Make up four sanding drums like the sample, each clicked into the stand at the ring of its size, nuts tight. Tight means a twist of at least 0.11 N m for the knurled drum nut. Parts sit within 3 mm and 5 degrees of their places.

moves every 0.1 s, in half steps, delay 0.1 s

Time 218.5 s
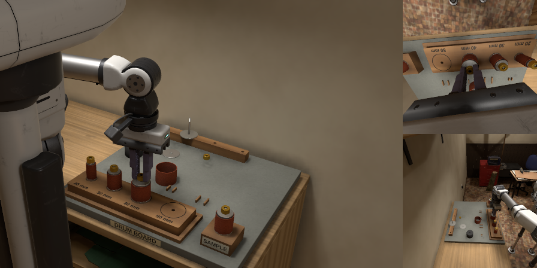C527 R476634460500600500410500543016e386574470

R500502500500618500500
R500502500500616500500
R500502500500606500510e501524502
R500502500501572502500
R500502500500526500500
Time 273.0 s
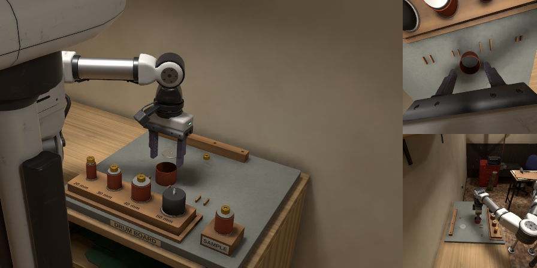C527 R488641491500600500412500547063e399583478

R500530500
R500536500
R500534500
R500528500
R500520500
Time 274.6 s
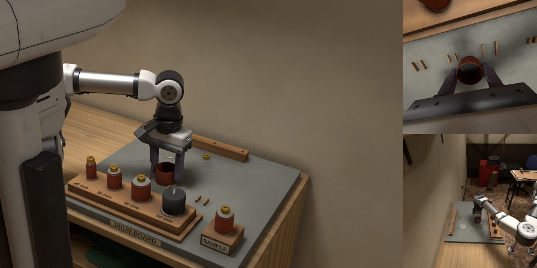C527 R487650491500600500412500547057e399588478

hold
R500500500500500500497
hold
hold
hold
R500488500
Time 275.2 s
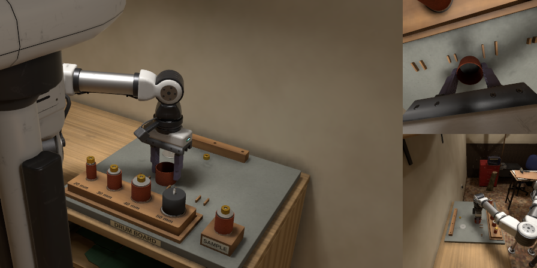C527 R487650491500600500412500547052e399588478

R500474500
R499452498e503484501
R501438493
R503434477
R506438458
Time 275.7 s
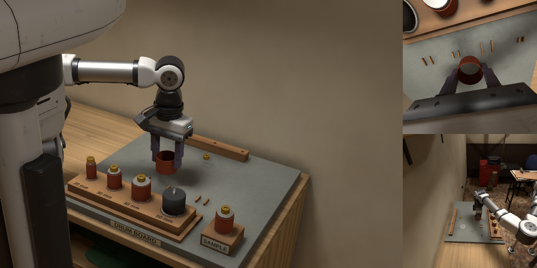C527 R488640490500600500412500547052e399584478

R511446433
R513452414
R515456402
R517458402
R517462406
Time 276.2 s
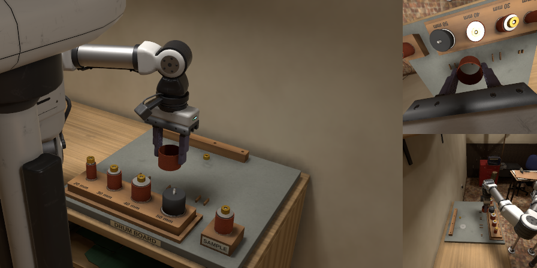C527 R491626470500600501412500547052e401576479

R513468414
R511486428
R510508446
R506532467
R505544485
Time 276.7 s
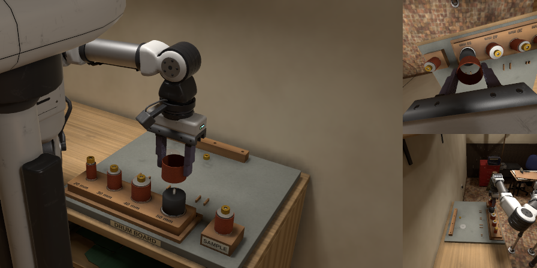C527 R494623452500600501412500547052e409571482

R502540495
R501528497
R500514500
hold
hold
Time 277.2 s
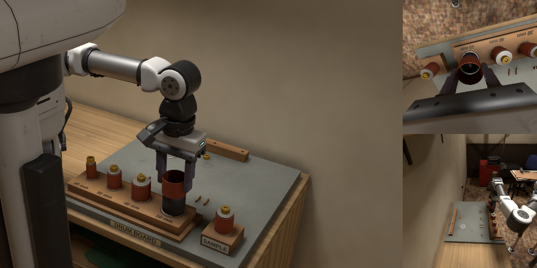C527 R495630450500600500412500547052e411575482

hold
R500502500
R501504502
R501506502
R501508502
R500512500
R499512498
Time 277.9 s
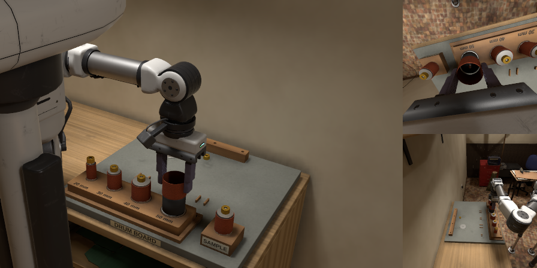C527 R495632451500600500412500547052e411576483

R499512498
R500512500
R500512500
R500512500
R500512500
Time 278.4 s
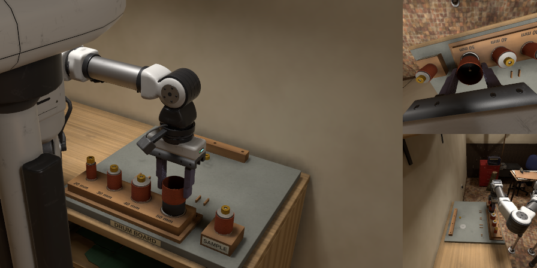C527 R495635451500600500412500547052e411577483

R500512500
R500512500
R500512500
R500512500
R500512500
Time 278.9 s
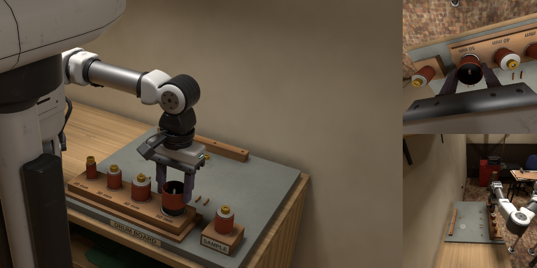C527 R495638451500600500412500547052e411578483

R500512500
R500512500
R500512500
R500508500
R500504500500500500510
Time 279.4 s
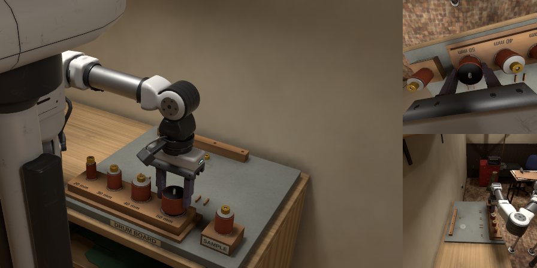C527 R495641451500600500412500547052e411580483

R500502500
hold
hold
hold
hold
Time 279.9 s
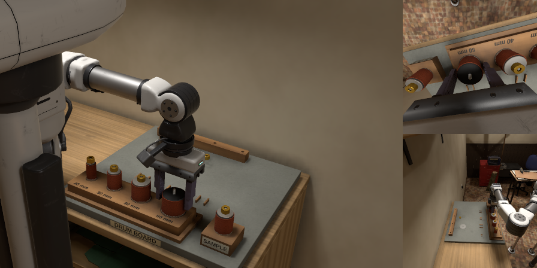C527 R495642451500600500412500547062e411580483

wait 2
R500486500
R500468500e502490499
R500448500e497480499
R499436503e495472498
R498440516e490472496
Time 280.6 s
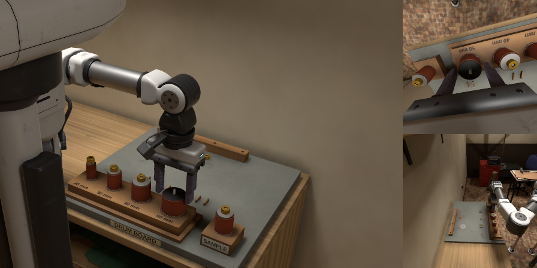C527 R495636451500600500412500547062e411578483

R497454534500500500497e486482493
R495476561500500500496
R495492580
R493506596
R492512605
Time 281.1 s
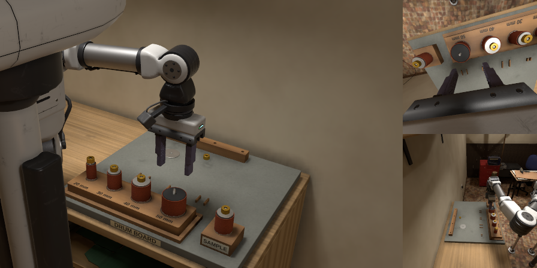C527 R493626464500600500412500547058e405575480

R492514610
R492516610
R491516608
R493514607
R494514609
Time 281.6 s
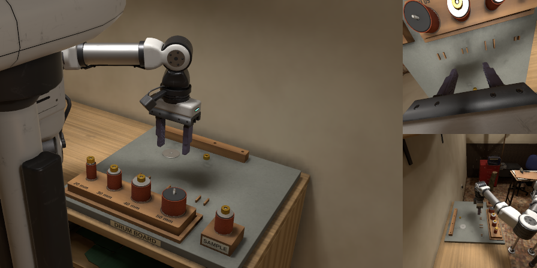C527 R491630492500600499412500547058e402578480

R494514609
R492516605
R494520598
R496526578
R498534557
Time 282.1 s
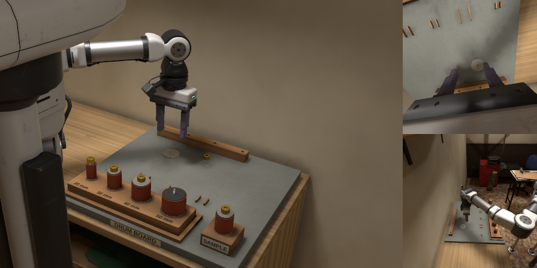C527 R489634516500600499412500547058e406580481

R498532531
R501524513
R501512502
hold
hold
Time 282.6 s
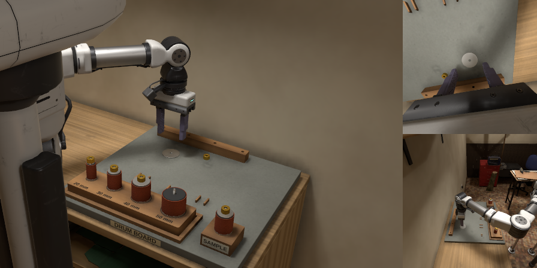C527 R488640524500600500412500547058e409583482

hold
R502512499
R502524499
R502538499
R501544502
R500544500
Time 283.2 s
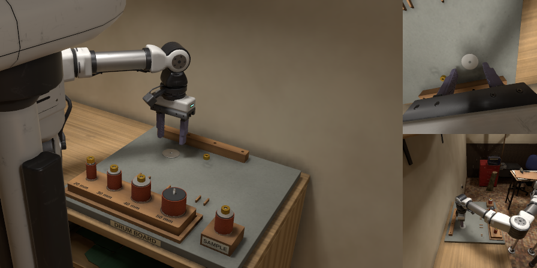C527 R488645524500600500412500547058e409585482

R500538500
R500528500
R500522500
R500516500
R500510500
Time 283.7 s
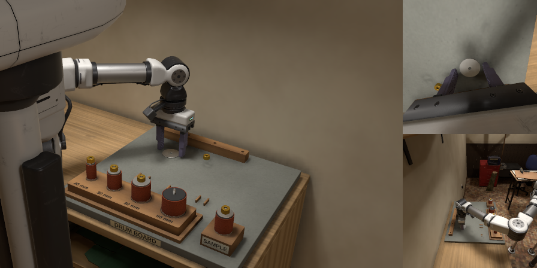C527 R488654524500600500412500547058e409589482

hold
R500504500500500500484
hold
hold
hold
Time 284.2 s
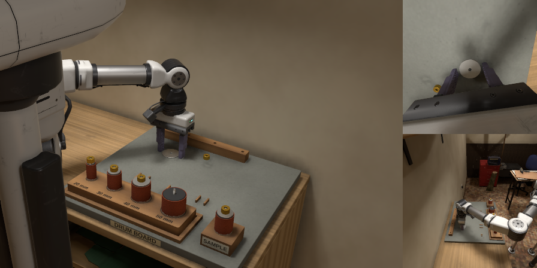C527 R488655524500600500412500547045e409589482

hold
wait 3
R500490500
R500474500e500496500
R501450497
R501438491
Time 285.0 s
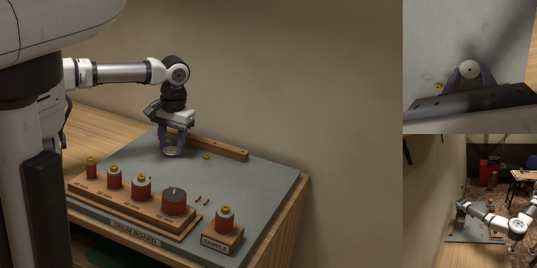C527 R488651524500600500412500547045e409589482

R502438473
R503450451
R505464424
R506474406
R507480393
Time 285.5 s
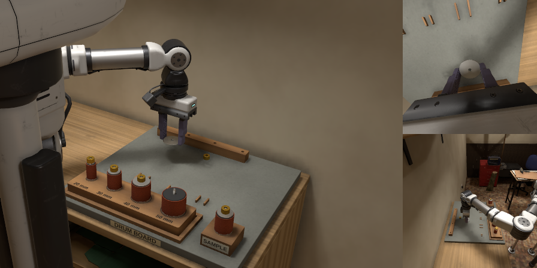C527 R490638509500600501412500547045e404582481

R508480386
R508482381
R508482381
R508482381
R508480381
